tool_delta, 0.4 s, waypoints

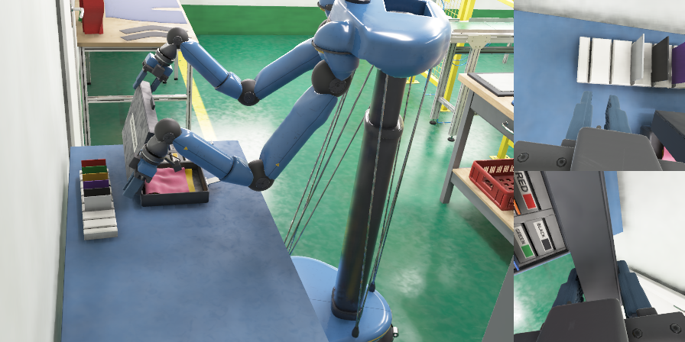R -339 854 2011, -53 84 -12, -82 -54 -19, 45. L -299 966 1511, -49 87 -8, -17 0 99, 20. Base. Camera 1102, 4 50 87, 100 -8 0

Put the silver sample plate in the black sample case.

R500493499501500500499 L500500500 B500500500
